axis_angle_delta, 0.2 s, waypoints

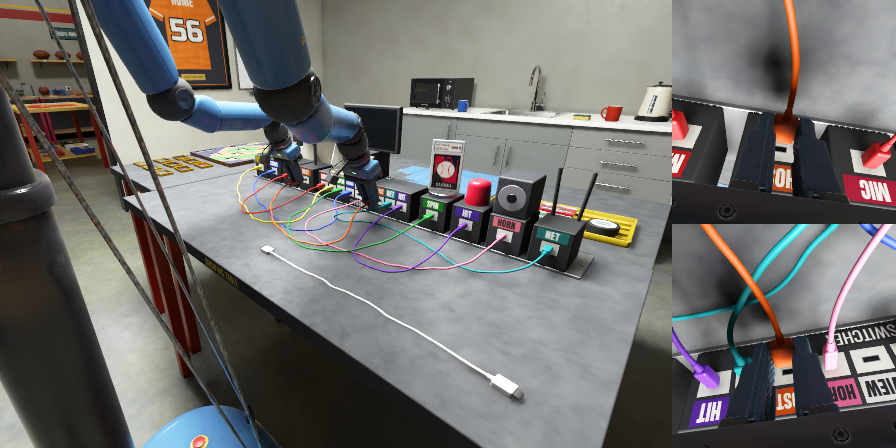R 613 -1 64, 42 -1 -91, 0 100 0, 19. L 609 319 64, 40 0 -92, 0 100 0, 19. Base. Camera -102 -586 377, 65 66 -39, 71 -71 -1

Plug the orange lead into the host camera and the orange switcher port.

right position: 0.0 0.0 0.1; gripper: 0.0
left position: 0.0 0.0 0.0; gripper: 0.0
base: 0.0 0.0 0.0
